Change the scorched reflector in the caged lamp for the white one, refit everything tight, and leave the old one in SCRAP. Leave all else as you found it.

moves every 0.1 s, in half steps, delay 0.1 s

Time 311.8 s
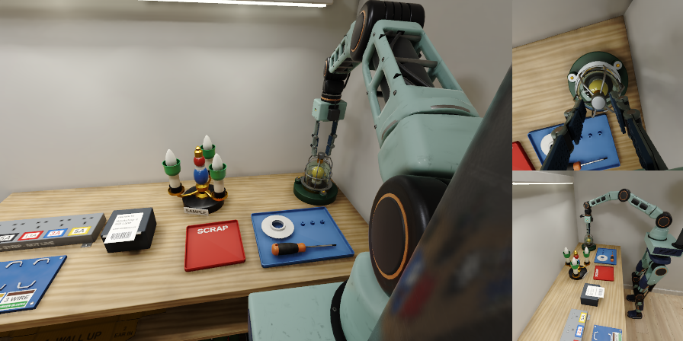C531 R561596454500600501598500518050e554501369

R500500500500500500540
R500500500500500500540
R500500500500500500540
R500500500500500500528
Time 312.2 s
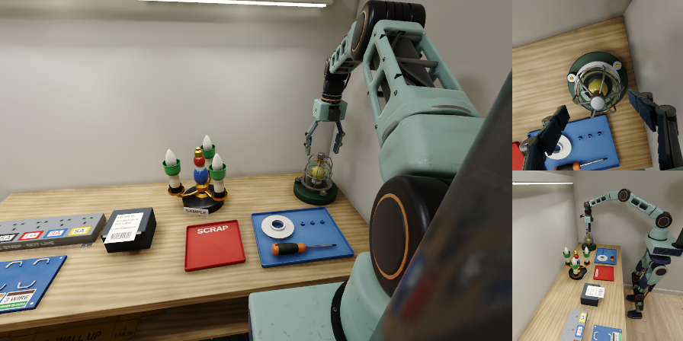C531 R562596454500600501598500518106e554501369

hold
hold
hold
R500502500
R500512500
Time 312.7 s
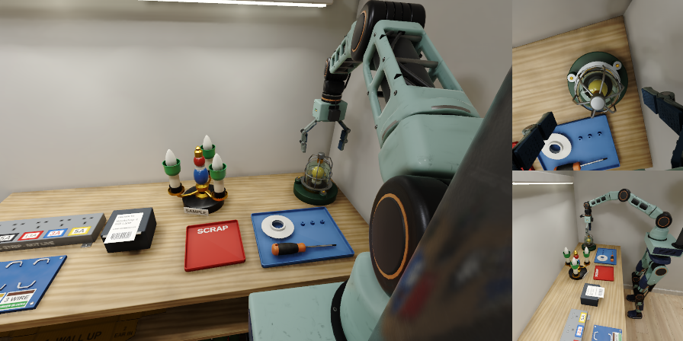C531 R562596454500600501598500518134e554501369

R500526500
R500544500
R500558500
R499564503
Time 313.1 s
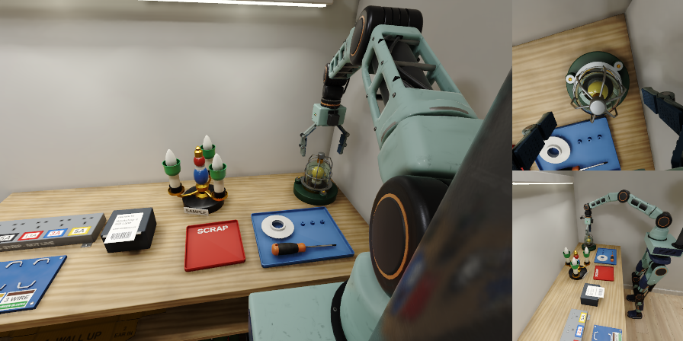C531 R562602454500600501598500518134e554503370

R499564503
R500564500
R500560500
R500548500
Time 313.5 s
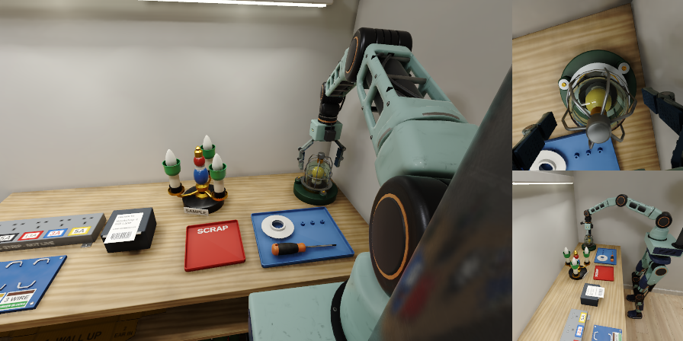C531 R561616454500600500598500518134e555511373

R500536500
R500528500
R500520500
R500510500
